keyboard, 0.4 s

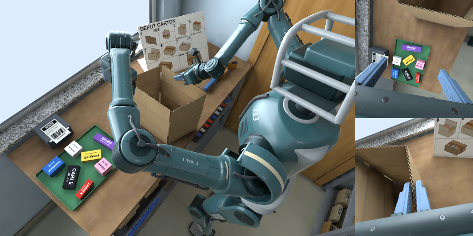R 70 767 749, -61 69 40, 61 8 79, 10. L -150 627 548, -15 98 11, 78 19 -60, 100. Base. Camera 1038, 7 82 57, 100 -9 0

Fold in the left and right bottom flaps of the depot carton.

R> d5 r21 s5 z10 L> d23 f19 w45
